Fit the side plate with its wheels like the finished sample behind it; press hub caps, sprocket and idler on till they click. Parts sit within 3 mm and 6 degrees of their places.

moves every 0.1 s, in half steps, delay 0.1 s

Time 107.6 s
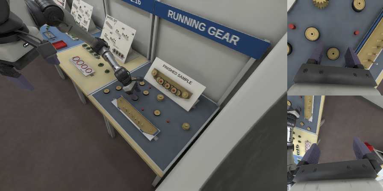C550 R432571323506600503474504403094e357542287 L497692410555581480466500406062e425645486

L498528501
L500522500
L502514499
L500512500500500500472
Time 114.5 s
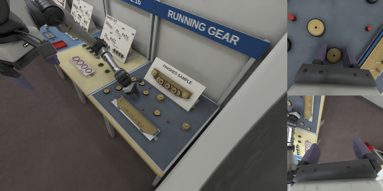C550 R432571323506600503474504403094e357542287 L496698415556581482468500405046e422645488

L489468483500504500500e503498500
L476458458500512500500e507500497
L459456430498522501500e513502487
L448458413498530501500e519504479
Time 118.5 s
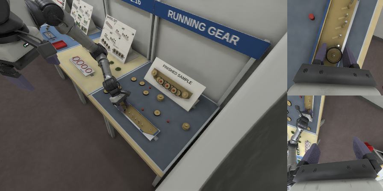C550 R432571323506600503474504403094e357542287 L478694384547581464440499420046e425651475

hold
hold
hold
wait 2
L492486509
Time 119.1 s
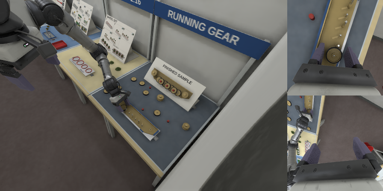C550 R432571323506600503474504403094e357542287 L478694384547581464440499420057e425651475

L482474522500498500500
L462476548500492500500e471490547
L439486572501486502503e445490562
L427494584501482502500e428486570
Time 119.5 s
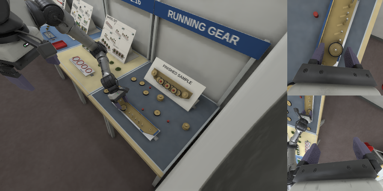C550 R432571323506600503474505403094e357542287 L474690389547581466442499419057e422649481

L426498587500480500504e421482568
L428500586500478500500e416478567
L428500586501478502500e413472562
L431502583501482502500e414466559
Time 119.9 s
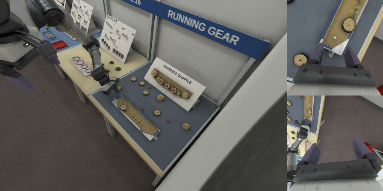C550 R432571323506600503474505403094e357542287 L458689407551581473454499411061e406645496

L438504576501486502500
L454508555502490499500
L474512531502494499500
L489508512
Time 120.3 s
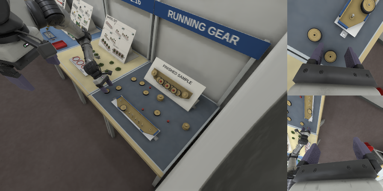C550 R432571323506600503474505403094e357542287 L445690423553582479464500407061e390638507

hold
hold
hold
L498512501
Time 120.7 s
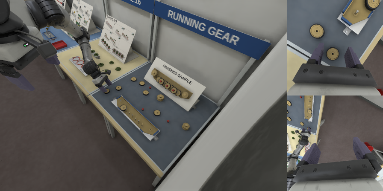C550 R432571323506600503474505403094e357542287 L444691424554582480465500406061e388637508

L498524504
L498530504
L498530501
L497524500
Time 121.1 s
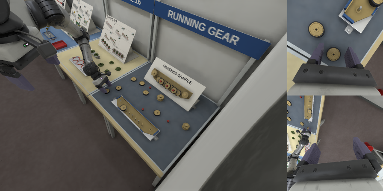C550 R432571323506600503474504403094e357542287 L444695425554582480465500406061e387638507

L499514498
L500506500
hold
hold
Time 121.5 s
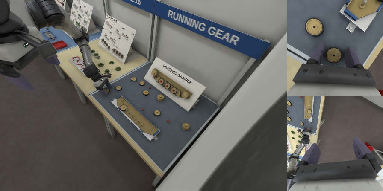C550 R432571323506600503474504403094e357542287 L443698425554582480465500406061e387639506

L500500500500500500473
hold
hold
hold
hold
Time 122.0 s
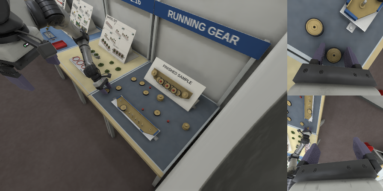C550 R432571323506600503474504403094e357542287 L443699425554582480465500406050e387639506

hold
hold
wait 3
L503484495e502500499
L510466487e512502498
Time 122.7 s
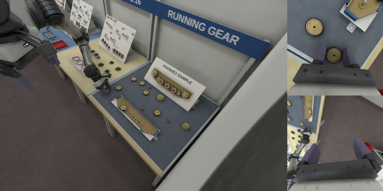C550 R432571323506600503474504403094e357542287 L443698425554582480465500406047e387639506

L529454466500504500500e540512486
L549452446500508500500e564522472
L562454433500510500500e580528459
L562456427500510500500e584528451
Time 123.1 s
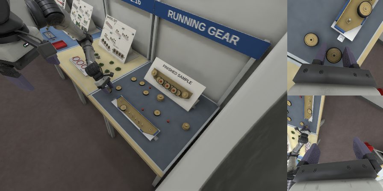C550 R432571323506600503474504403094e357542287 L451689416553582478461500408047e394641503

L562458427500510500500e584526445
L563458429500512500500e580520443
L563458429500512500500e578514440
L563458429498512501500e575510437
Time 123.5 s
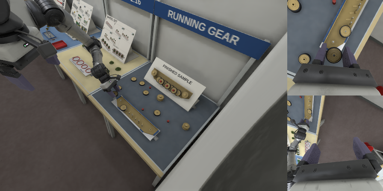C550 R432571323506600503474504403094e357542287 L465680401551582474454500411047e412646492

L562458427498514501500e573506434
L561458428500514500500e569504432
L562464427500512500500e566500429
L562476427500510500500e556500429
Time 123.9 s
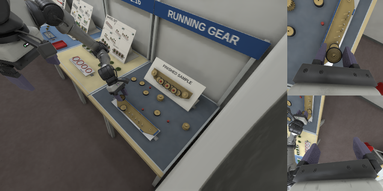C550 R432571323506600503474504403094e358542287 L478671385548582469446500416047e428648478

L551514439500510500500e532504441
L538556454500510500500e510508458
L520582477499508498500e491512479
L507584492499506498500e482514494
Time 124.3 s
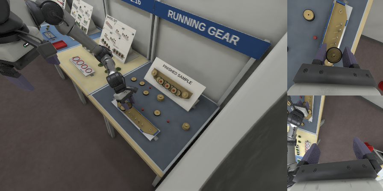C550 R432571323506600503474504403094e358542287 L488676373545582466440500420047e436649465

L498568501e482512499
L497546502e484510500
L497522502
L498508501
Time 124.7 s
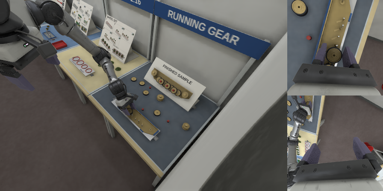C550 R432571323506600503474504403094e357542287 L488689373545582465438500421047e433651463

hold
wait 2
L500502500
L500506500
L500508500
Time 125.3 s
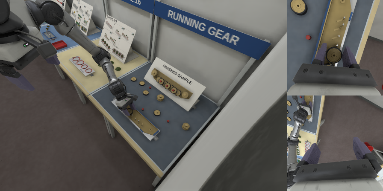C550 R432571323506600503474504403094e357542287 L488689373545582465438500421047e432651463

L500510500
L500510500
L500510500
L500510500
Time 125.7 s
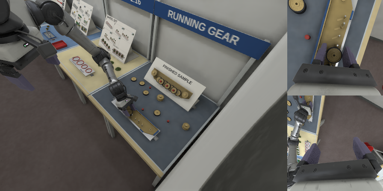C550 R432571323506600503474504403094e357542287 L488691373545582465438500421047e432652463

L500510500
L500508500
L500508500
hold
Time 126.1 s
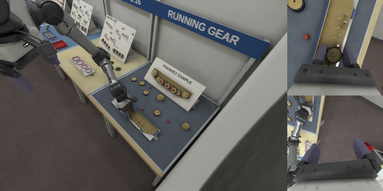C550 R432571323506600503474504403094e357542287 L488694373545582465438500421047e431652463

hold
hold
L500500500500500500511
hold
hold
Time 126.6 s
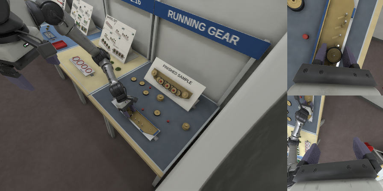C550 R432571323506600503474504403094e357542287 L488694373545582465438500421047e431652463

hold
hold
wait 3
L500482500
L498466507500498500500
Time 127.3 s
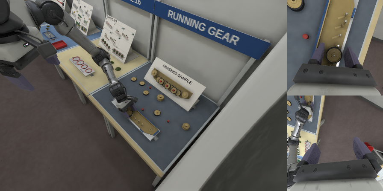C550 R432571323506600503474504403094e357542287 L488694373545582465438500421058e431652463

L489458534500492500500e493494533
L476464566500488500500e478492559
L465482587500484500500e465488574
L465498594500482500500e454486577
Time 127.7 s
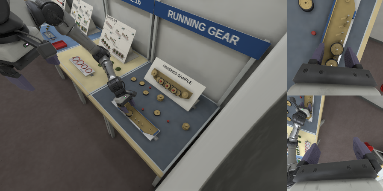C550 R432571323506600503474504403094e358542287 L486686380547582467442500418058e430651470

L464506596500480500500e447486578
L464506596500478500503e443484573
L463508598500478500500e441480570
L465508597500478500504e437476568
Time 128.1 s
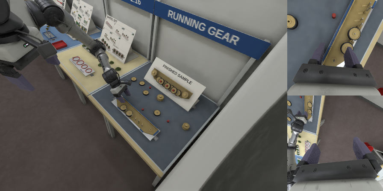C550 R432571323506600503474505403094e357542287 L478686400551582474455500411058e419647486

L464508596502478499500e435474562
L463508594502480499500e432470559
L466510589500484500500e436468554
L471510579500488500500e442468546
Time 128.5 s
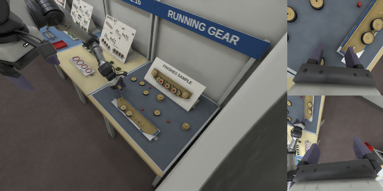C550 R432571323506600503474505403094e357542287 L470688421555582482469500405062e405642500

L480512555500492500500
L487514531
L496510514
hold
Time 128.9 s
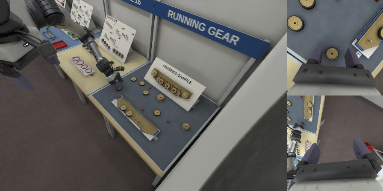C550 R432571323506600503474505403094e357542287 L465691433556582485475500403062e396636507

hold
hold
hold
hold
L499512498
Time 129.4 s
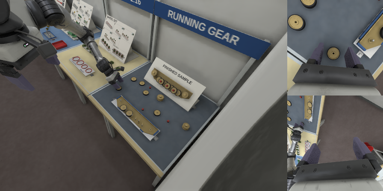C550 R432571323506600503474504403094e357542287 L465691434556582485475500403062e396636508

L499524498
L499530498
L500528500
L500522500
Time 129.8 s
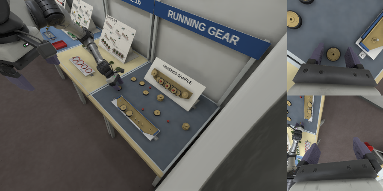C550 R432571323506600503474504403094e357542287 L465696434556582485475500403062e395637506

L500514500
hold
hold
L500500500500500500473
